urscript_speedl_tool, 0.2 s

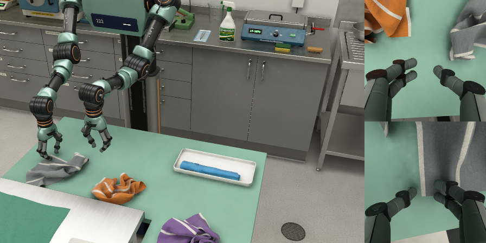R -541 1013 1294, 0 100 0, -51 0 -86, 27, tips 0 -22 146, 12 22 147, -12 21 146. L -321 916 1220, 0 100 0, -92 0 40, 26, tips 0 22 145, 12 -21 146, -12 -21 147. Base. Camera 1884, 1 55 84, 100 -1 0

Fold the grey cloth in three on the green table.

speedl(in_tool([0.001, 0.001, 0.014, 0.00, 0.00, 0.00]), a=5) # right
rq_move(202) # right
set_thumb([0.000, 0.000, 0.000]) # right
set_index([0.000, 0.000, 0.000]) # right
set_middle([0.000, 0.000, 0.000]) # right
speedl(in_tool([0.000, 0.000, 0.000, 0.00, 0.00, 0.00]), a=5) # left
rq_move(202) # left
set_thumb([0.000, 0.000, 0.000]) # left
set_index([0.000, 0.000, 0.000]) # left
set_middle([0.000, 0.000, 0.000]) # left
set_base([0.000, 0.000, 0.00])
